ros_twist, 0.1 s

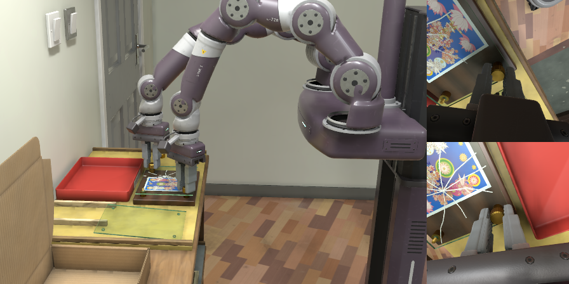R 562 -79 58, 0 -1 -100, 97 -26 0, 20. L 448 86 60, -1 0 -100, -73 68 1, 20. Base. Camera 338 1366 613, 3 -95 -32, -100 -4 1

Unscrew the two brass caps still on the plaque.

right_twist: {linear: {x: 0.003, y: 0.005, z: 0.000}, angular: {x: 0.02, y: 0.03, z: 2.06}}
right_gripper: {position: 0.000}
left_twist: {linear: {x: 0.000, y: -0.004, z: 0.001}, angular: {x: 0.03, y: -0.01, z: 2.07}}
left_gripper: {position: 0.000}
cmd_vel: {linear: {x: 0.000, y: 0.000}, angular: {z: 0.00}}
